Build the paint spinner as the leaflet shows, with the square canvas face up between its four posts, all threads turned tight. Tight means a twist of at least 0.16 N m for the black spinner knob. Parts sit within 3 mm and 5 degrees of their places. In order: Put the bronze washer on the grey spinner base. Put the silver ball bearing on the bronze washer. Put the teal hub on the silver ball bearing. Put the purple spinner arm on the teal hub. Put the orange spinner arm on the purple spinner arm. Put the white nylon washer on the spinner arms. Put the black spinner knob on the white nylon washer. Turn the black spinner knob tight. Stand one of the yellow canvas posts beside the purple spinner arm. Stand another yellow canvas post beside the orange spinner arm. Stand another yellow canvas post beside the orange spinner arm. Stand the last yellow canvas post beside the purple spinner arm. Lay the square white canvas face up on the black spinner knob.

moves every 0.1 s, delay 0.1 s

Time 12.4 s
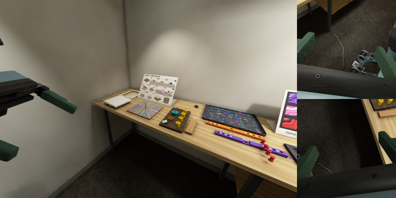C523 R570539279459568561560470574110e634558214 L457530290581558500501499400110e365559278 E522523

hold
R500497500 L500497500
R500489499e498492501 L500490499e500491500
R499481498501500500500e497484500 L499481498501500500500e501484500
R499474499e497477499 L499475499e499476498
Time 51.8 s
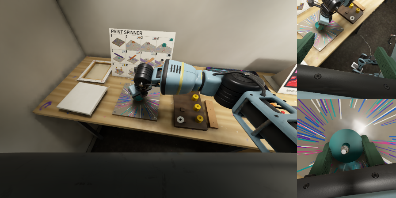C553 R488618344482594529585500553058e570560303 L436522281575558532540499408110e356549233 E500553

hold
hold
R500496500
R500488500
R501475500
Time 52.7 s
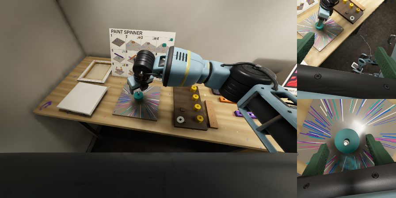C553 R493602343484594530588500548068e577551304 L436522281575558532540499408110e357549233 E500553

R563496492500524500500
R564500492499525500500
R564501492499525500500
R564501491500525500500
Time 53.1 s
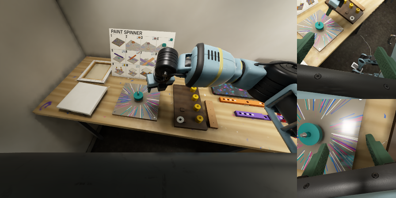C553 R520600340496594534599500513068e598550298 L436522281575558532540499408110e356549233 E500553

R564501490500525500500e543497477
R565501490499526499500
R565500491499526499500
R563501490500525500500
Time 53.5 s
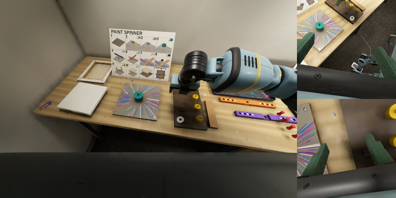C553 R548601336509594533597500474068e616550287 L436522282575558532540499408110e356550233 E500553

R563501490500524500500
R563500490499524499475e531496468
R563500490499525499500e528494468
R563500490500525500500e526495466
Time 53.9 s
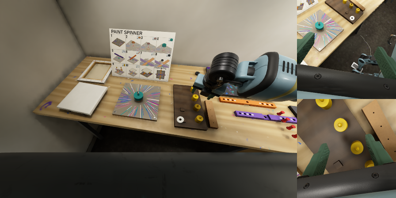C553 R576601331520594527580500440053e631549273 L436522282575558532540499408110e356550233 E500553

R563500489500525500500
R563499489500525499500
R563501489500525499500
R562500489500525500500
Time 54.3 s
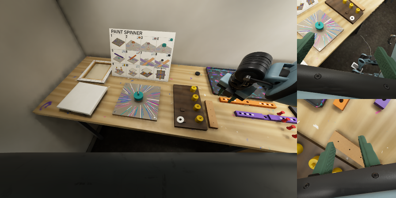C553 R604601326529594518552500414043e640548258 L436522281575558532540499408110e356549233 E500553

R562500489500525500500
R562503489500524500500
R561508489499524500500
R555514490499523499500
